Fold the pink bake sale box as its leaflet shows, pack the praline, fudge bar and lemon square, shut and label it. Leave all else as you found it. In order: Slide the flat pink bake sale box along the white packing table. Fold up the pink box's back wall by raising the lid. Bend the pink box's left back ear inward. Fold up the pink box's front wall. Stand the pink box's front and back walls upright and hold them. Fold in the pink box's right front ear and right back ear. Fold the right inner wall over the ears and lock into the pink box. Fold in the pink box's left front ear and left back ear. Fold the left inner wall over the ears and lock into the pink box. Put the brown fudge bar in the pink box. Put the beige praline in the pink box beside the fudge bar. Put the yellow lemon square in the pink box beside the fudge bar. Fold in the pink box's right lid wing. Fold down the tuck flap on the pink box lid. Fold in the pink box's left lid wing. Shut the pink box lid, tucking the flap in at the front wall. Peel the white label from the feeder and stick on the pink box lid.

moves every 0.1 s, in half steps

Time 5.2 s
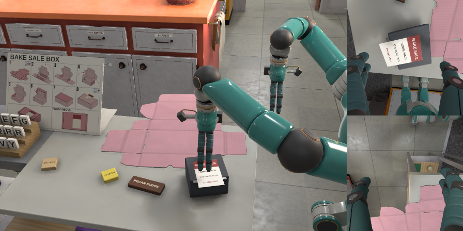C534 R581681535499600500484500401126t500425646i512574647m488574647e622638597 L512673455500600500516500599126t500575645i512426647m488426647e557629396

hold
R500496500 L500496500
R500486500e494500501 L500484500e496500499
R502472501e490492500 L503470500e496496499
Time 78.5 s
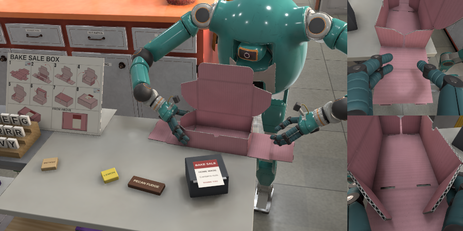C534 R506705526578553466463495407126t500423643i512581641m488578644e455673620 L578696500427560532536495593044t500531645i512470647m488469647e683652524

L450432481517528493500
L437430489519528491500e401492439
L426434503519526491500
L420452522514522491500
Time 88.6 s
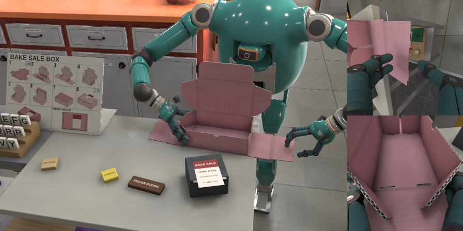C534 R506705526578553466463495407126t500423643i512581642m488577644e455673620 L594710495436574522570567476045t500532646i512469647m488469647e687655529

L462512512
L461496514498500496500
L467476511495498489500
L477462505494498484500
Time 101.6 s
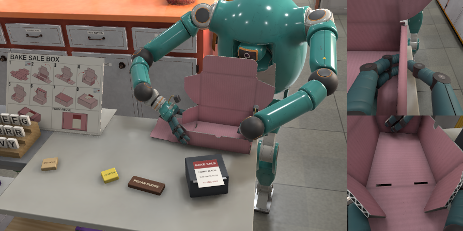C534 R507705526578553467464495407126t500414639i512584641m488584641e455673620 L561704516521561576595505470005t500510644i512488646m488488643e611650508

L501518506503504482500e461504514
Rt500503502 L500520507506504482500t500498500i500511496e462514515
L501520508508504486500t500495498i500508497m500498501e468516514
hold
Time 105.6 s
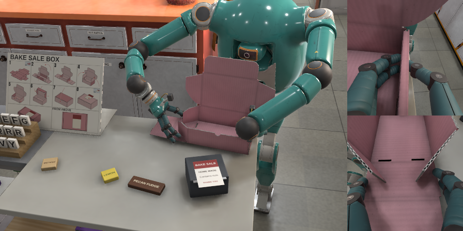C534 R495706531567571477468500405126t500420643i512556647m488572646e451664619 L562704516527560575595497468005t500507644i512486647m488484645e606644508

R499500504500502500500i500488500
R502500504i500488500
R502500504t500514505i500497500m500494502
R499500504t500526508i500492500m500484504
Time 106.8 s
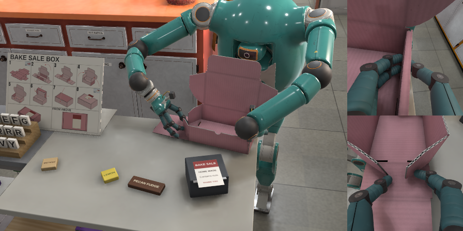C534 R496705532566571475465499406054t500467648i512524644m488550649e450664621 L562704517529560574594496466005t500510645i512489646m488487645e606644509

R525502493t500484501i500510502m500501500
R526502491t500480500i500513502m500505499
R530502489t500484499i500510501m500504499
R535500488t500501500i500500499m500494501 Lt500484492
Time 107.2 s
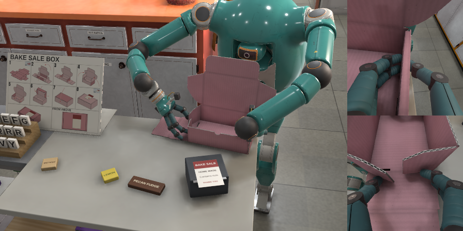C534 R501705530566571475465500406083t500447648i512535646m488559648e451665619 L562704517529560575594496467005t500509645i512488646m488486645e606644509

R543500484t500517499i500490498m500483501
R550502482t500520499i500488498m500481501 Lt500485493
R556502481t500515499m500482501
R563500481t500505500i500497500 Lt500485493
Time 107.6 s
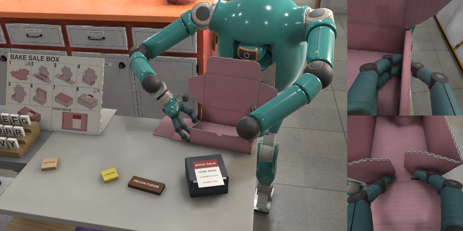C534 R508706527564572474462500407058t500466647i512524644m488558647e453666615 L563704516528560575595496468005t500510646i512489646m488487644e607644508

R571498480t500493501i500505501m500489501e515510462 Li500509496m500504498
R576496480t500485501i500510502m500492502 Lm500503499
R567496486t500481500i500512502m500489502
R553498494t500482500i500511502m500484505 Lt500477490i500503499
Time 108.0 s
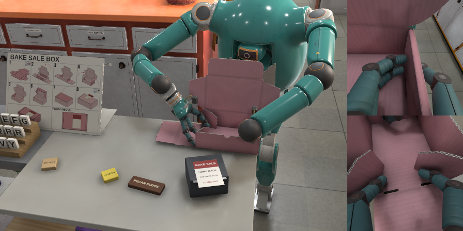C534 R516705523564572472461500408083t500455648i512533646m488575643e455667610 L564705517529558577595495468009t500519649i512496642m488490643e608645508

R546500498t500492500i500504501m500479506
Rt500505499i500493499m500472506
Rt500515498i500486497m500466506
hold
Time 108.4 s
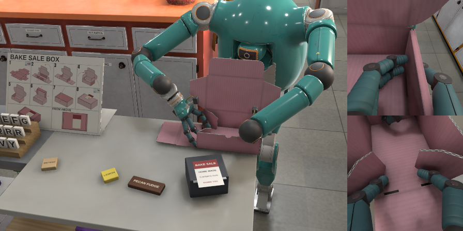C534 R517705522564572472460500408076t500459648i512530645m488575643e455668610 L564705517528557577595495469009t500520649i512497642m488491643e608645508

Ri500493499
R536498504t500502500i500498500
Rt500494501i500504501m500470506
R500500500500500500500t500487501i500508502m500475506 L500500500500500500500
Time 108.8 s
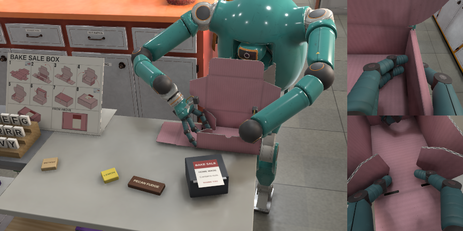C534 R517705522564572472459501409068t500464648i512525645m488574643e455668610 L565705517528557577595495469009t500520649i512497642m488491643e608645508

hold
Lt500477490i500502499
Rt500497500 Lt500481491i500507497
hold
R516500502500492497500t500503500i500498500m500479504
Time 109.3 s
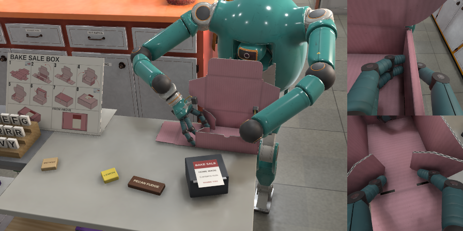C534 R515705522562573470457500410076t500456648i512530646m488567646e455667611 L565704517529557577595494469005t500514648i512494643m488491643e609645508

R535500506499482494500t500511499i500493498m500473503
R555498510497474493500
R555496510497476493500m500470504 Lt500477490i500502500
Rt500496501i500503501m500471506
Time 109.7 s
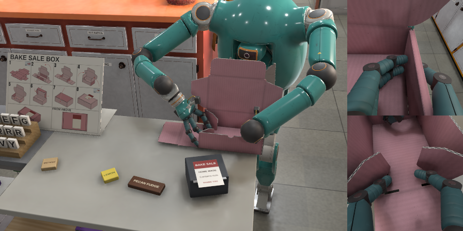C534 R519705523565572474462500407066t500467647i512524644m488576642e456668609 L567705517529557577595493469008t500519649i512497642m488491643e610645507

Rt500486501i500509502m500475506
Rt500480500i500512502m500480506
Rt500479499i500512501m500483505
Rt500481499i500509501m500485505
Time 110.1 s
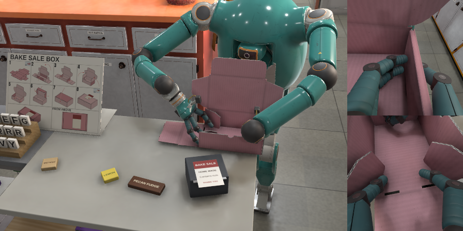C534 R521705524566571475465500406078t500454649i512535646m488563646e456669609 L566705516528557577595494469006t500516648i512495643m488491643e610645507

Rt500502498i500497500m500481501 Lt500478490i500503499
Rt500521496i500489498m500477499 Lt500481491i500506497
R495502504t500529495i500482497m500473498 Li500507497
R480500508t500523495i500488498m500480498
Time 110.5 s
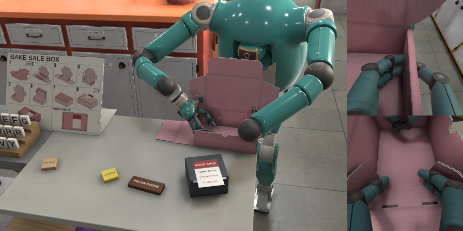C534 R522705524568570478469500405050t500466645i512528645m488539647e457669608 L565704517530557576594494467005t500514647i512493644m488491643e608645508

R457500516i500498500m500486498 Li500508497m500501500
R438500522t500498500i500508501m500498499
R426500523t500490502i500512502m500506500 Li500509496
R422498526t500483503i500514502m500512501 Lt500483492
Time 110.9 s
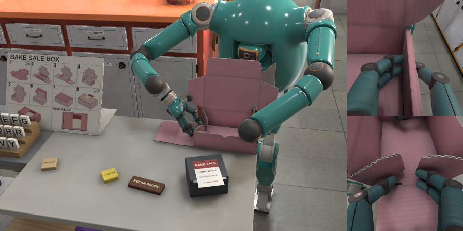C534 R510705528568570478469500405039t500474644i512529645m488530645e453667614 L564704517529557577595495468004t500513647i512492644m488490643e608645508

R422494526500498497500t500493502i500503501m500503501
R422490526497498493500t500490501i500507501m500507501
R436486520497500490500t500491500i500508500m500507500
R467492511
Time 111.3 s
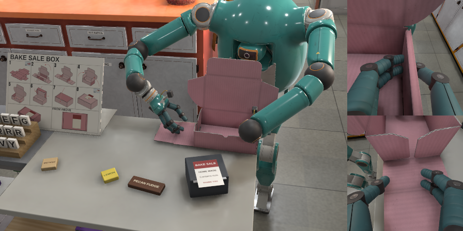C534 R496703533570568477469500405058t500462646i512537647m488537647e451664622 L564704517528557577595495469004t500513647i512492643m488490643e608645508

hold
Rm500502500
R494498501500500500500 L500500500500500500500
R473490510499504494500
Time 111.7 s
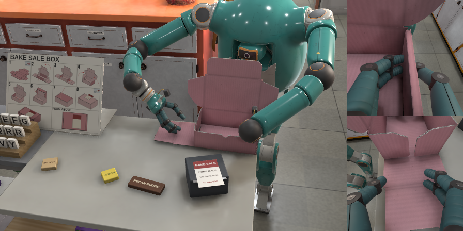C534 R493702534571566477469500405070t500456645i512543647m488542646e450664622 L564704517528557577595495469004t500513647i512492643m488490643e608645508

R456484517497506490500
R458486517495504489500 Lt500484493i500511496m500502499
R470490511496502492500
R486494505
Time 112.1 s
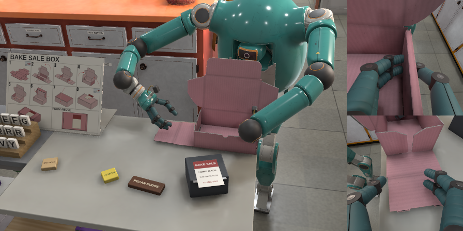C534 R485699537575561473466500406070t500456645i512543647m488543646e449663627 L564704517529557577595494469004t500513647i512492643m488490643e608645508

hold
hold
R501500498500498500500t500501500i500499500m500499500
R500496497498494503500t500509500i500491500m500491500 Lt500480490i500515493m500506497
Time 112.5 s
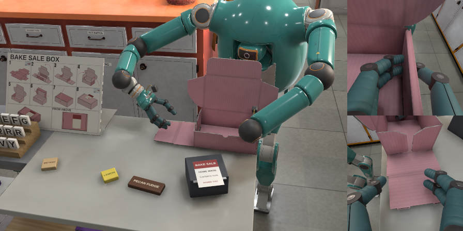C534 R484699537575560473466500406070t500456645i512543647m488542646e449663627 L564704517529557577595494469004t500513647i512492643m488490643e608645508

R495494496493490510500t500512500i500488500m500488500 L498500499t500479490m500507497
R490490493487480518500t500502500i500498500m500498500 L496500499500502500500t500478489i500516492m500507497
R489484492481472526500t500509498i500493499m500493499 L496500499
R487480491479468529500t500502500i500499500m500499500 L496500499502502501500
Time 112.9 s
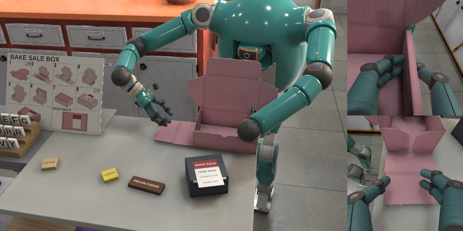C534 R483697535571567477480488403053t500464645i512535646m488535646e449661624 L564704516529557576595494468003t500512647i512492643m488491643e607645508

R486480492477466528500t500510498i500492499m500492499 L494500498502502501500
R485480494476462527500t500501501i500498501m500498501 L493500500
R485482497475460524500t500505500i500495500m500496500 L494500498500504500500
R486482499476460520500t500497501i500500501m500501500 L496500499
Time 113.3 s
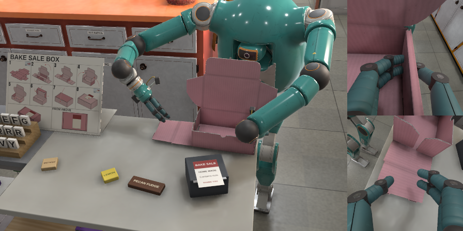C534 R479693534562577482511469406042t500471645i512530647m488530646e448657619 L563704516531557576594494466003t500512647i512492643m488491642e604646509

R486484502476458517500i500501500m500501500 L496500499
R486482502476458517500 L494500498499502502500
R486484502476458517500i500501500 L494500498
R486484502476458517500 L496500499502502501500
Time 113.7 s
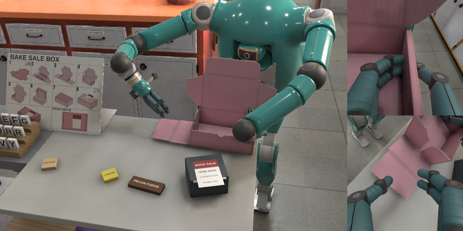C534 R477690535557581485540457419045t500468645i512530647m488530646e448655617 L562704516532558575593494465003t500512647i512492643m488491642e602646510

R486484502476458517500e495482496 L496500499502502501500
R488482503476456517500 L498500499502502504500
R488482503476458517500 L501500498503502507500t500479490i500517492
R488484503477460515500 L503500500503500510500
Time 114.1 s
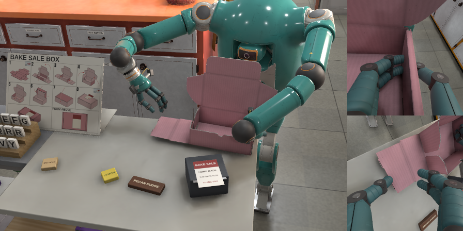C534 R473686535550586487571451449045t500468645i512531647m488530646e447652617 L561704516531557576593497464003t500512647i512492643m488491642e602646510

R488486503478462514500 L503500500503500510500
R490488503483470510500 L503500500503500507500
R493492503490480507500 L503498500503500507500
L503498500503500507500
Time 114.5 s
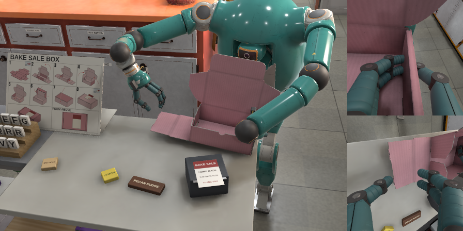C534 R471683536546588486584452472045t500468645i512531647m488530646e447650617 L562704516528558577593503464003t500512647i512493643m488491642e605646509

R500500500499498502500
hold
hold
R500512500500500497500
